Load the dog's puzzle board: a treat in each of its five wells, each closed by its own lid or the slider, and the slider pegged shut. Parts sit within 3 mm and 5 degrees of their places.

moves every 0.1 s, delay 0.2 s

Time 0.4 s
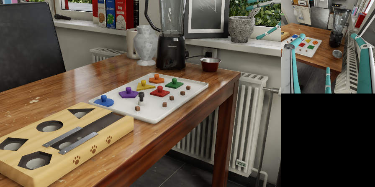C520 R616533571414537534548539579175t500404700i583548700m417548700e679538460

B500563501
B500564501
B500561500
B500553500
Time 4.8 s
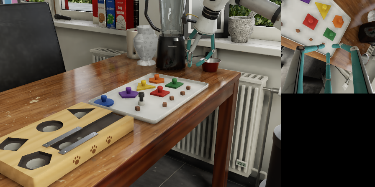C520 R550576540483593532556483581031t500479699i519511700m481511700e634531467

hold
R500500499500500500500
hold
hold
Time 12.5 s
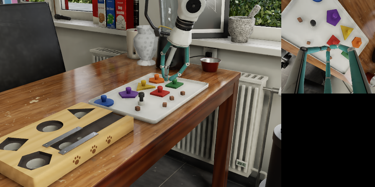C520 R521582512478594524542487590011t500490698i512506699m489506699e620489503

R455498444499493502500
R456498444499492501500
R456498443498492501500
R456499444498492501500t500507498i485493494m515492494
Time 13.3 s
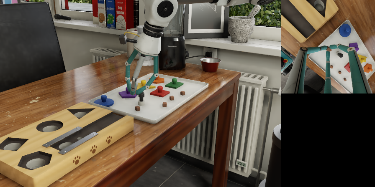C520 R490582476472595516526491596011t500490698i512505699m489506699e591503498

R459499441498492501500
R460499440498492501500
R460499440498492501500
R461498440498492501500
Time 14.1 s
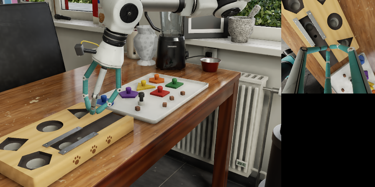C520 R463582438468595507508496600011t500490698i512505699m489506699e559510481

R464499438498492500500
R465499438498492500500t500507498i485494495m516493494e461502457
R466500438498492501500e463502455
R470503444499493501500e469502457
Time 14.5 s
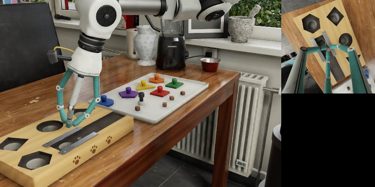C520 R451582419468595502499498600011t500490698i512505699m489506699e544510468

R475506453499494501500
R482509466499496500500
R489512478
R495511488
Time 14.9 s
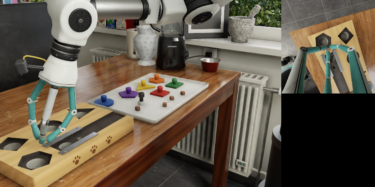C520 R441583401468595498491499600011t500490698i512505699m489506699e535511455

R499507494500499501500
hold
hold
hold
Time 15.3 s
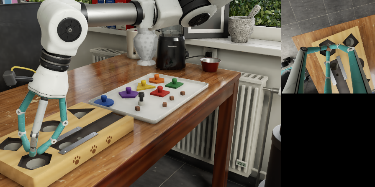C520 R439587397468595497490500599011t500490698i512505699m489506699e534511452

hold
hold
hold
R500500500
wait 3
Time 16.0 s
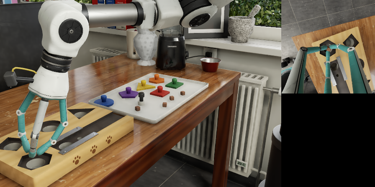C520 R439587397468595497489500599011t500490698i512505699m489506699e534512453

R499502500500500499500
R498505502
R498511502
R499514501
R500515499
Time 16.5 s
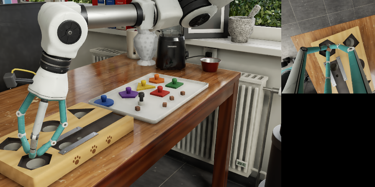C520 R438588398469595497489500599011t500490698i512505699m489506699e534512452

R500512499
R501508499
R501504499t500506498m517493493
hold
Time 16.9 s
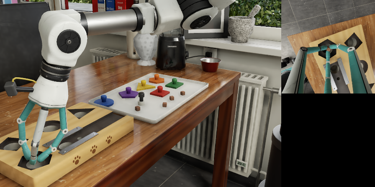C520 R438593398469595497489500599011t500490698i512505699m489506699e534513451

hold
hold
R500499499t500505498i489495496m512495495
R500498499t500502500i496498499m504498499
R500497499t500499500i500501500m499500500
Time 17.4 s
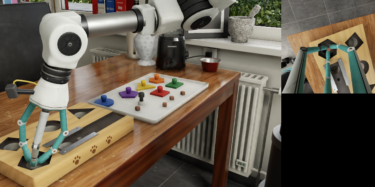C520 R438593398469595497489500599011t500490698i512505699m489506699e535513451

R500495499t500499500i501501500m499501500
R500492499t500498500i501501500m499501500
R501489499t500498500i502501500m499501500
R502482502t500494500i504503500m496503500
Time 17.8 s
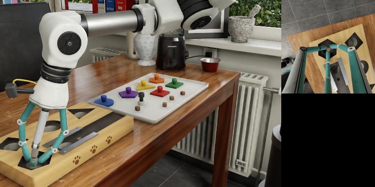C520 R438593398469595497489500599015t500488699i514506700m487507699e534513451

R506476508501501500500t500492500i505504500m495504500
R514474522501503500500m496503500e511496525
R523476536501505500500t500497501
R532485549502506500500t500499501i500501500
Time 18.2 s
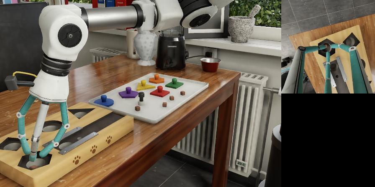C520 R439587400468595497490500599027t500481699i518510700m483510699e535511455

R536491556502507500500
R538497557502507500500
R539499558502507499500e542500541
R540500557502507499500
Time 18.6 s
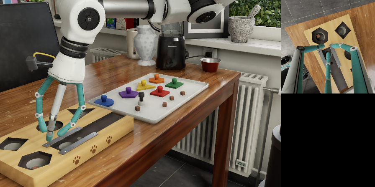C520 R449582416468595501497498600030t500479700i519511700m482511699e546511470

R540499557503507499500
R540499556503508499500
R541499556503508499500
R542499555502508499500
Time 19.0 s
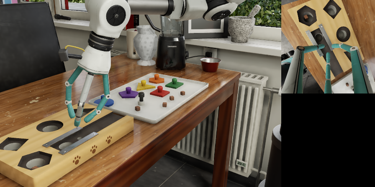C520 R462582435468595506504496600030t500479700i519511700m482511699e561510482

R543499555502507499500
R543499554502507499500
R543500554502507499500
R543499554502507499500
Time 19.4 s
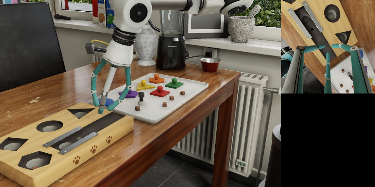C520 R476582453470595510513493599030t500479700i519511700m482511699e577506492

R544499554502507499500
R545498553503507499500
R546499552503507499500
R546499551502507498500
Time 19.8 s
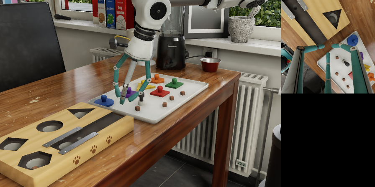C520 R490582472471595515521491597030t500479700i519511700m482511699e593501499

R546499552502507498500
R546499552502507498500
R547499551502507499500
R548499550502507499500
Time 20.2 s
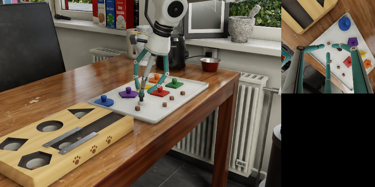C520 R506582489474595519528488595030t500479700i519511700m482511699e609495503

R548499550502507499500
R548499550502507498500
R549501549502507498500
R547508546501507498500
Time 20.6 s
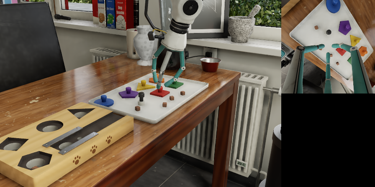C520 R521582506477595523535486593030t500479700i519511700m482511699e624487503

R544517542501506499500
R534526532501504499500
R524529522501503499500
R513527511
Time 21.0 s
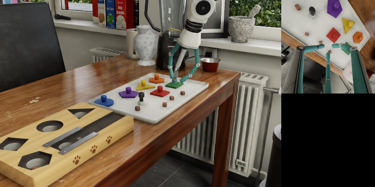C520 R537586521480595525542485590030t500479700i519511700m482511699e634482502

R506521504
R502513500
hold
hold
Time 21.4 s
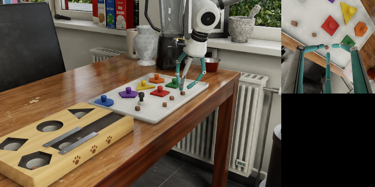C520 R542594526482595526543484589030t500479700i519511700m482511699e634484502

hold
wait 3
R499498498
hold
hold
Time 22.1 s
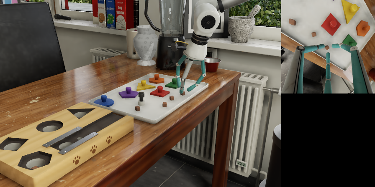C520 R542596526482595526543484589030t500479700i519511700m482511699e633484502

hold
R500507499t500504500i497498500m502499500
R500514499t500506500i495497500m504498500
R500514499t500506500i495497500m504498500
R500508499t500506500i495497500m504498500
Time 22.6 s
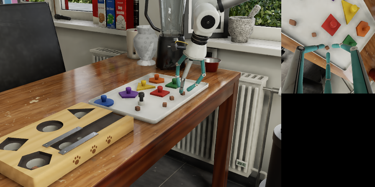C520 R541596526482595526543484589027t500481700i517510700m483510699e633485501

Rt500506500i495497500m504497500
Rt500505500i495497500m504497500
Rt500502499i498499499m501498499
Rt500506498i493496497m506495498
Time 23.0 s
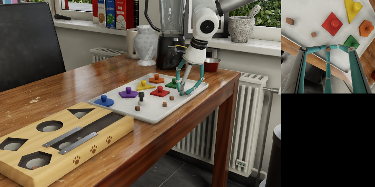C520 R541599526481595526543484589015t500488700i512507700m486509700e632486501

Rt500510496i488493494m511492495
Rt500512496i486492494m514491495
R501496498
R501488498m514490495
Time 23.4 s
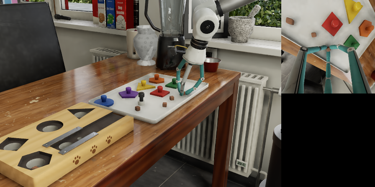C520 R541599526482595526543484589013t500489699i510506699m487508699e632486501

R498477497
R493464494500500501500i490494496m513489494
R483458487500499501500
R471458478500497501500
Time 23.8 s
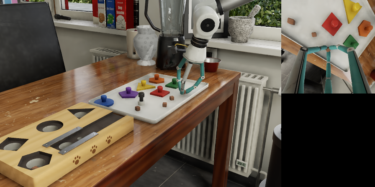C520 R541596525482595526543484589011t500489699i509505698m488509699e633484502

R459466468499496501500
R451478462499495501500
R447489458499495501500
R445495456499495501500
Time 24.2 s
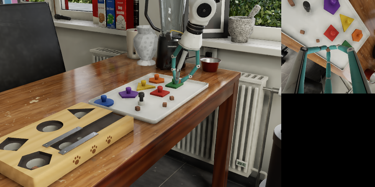C520 R531583519479595525541485590011t500489699i509505698m488509699e628485503

R444497455499495502500t500511496i490495496m512488494
R445498455499495502500
R446499455499494502500
R446499454499494501500
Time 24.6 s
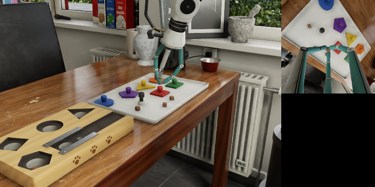C520 R513582505477595523536487592011t500489699i508505698m488508699e613493503

R446498454498494501500
R446498453498495501500
R447498453498495502500
R447498453499495502500
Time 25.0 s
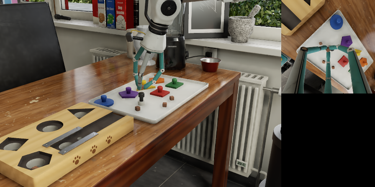C520 R495582491474595519530489595011t500489699i508505698m487508699e596500500

R448499453499494502500
R448498452498494501500
R448498452498494501500i491495497
R448499451498494501500
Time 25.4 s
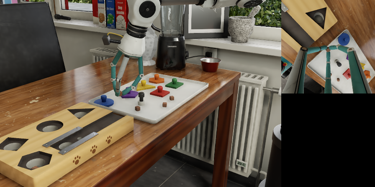C520 R478582476472595516525491597011t500489699i508505698m487508699e579504494

R449499451498494502500
R449498450498494502500
R450498450498495502500
R450498449498495501500t499511496i492495497m513488494
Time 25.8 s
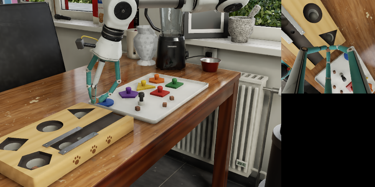C520 R460582460470595512518494598011t500489699i508505699m487508699e562506486

R451499449499494501500
R451499449498494501500
R452499448498494501500
R452498448498494501500
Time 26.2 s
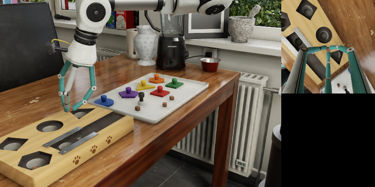C520 R444582444469595508512496599011t500489699i508505699m487508699e546506474

R453501448498494501500t499511496i493495498
R454506449498494501500
R461513456
R471520466499497501500
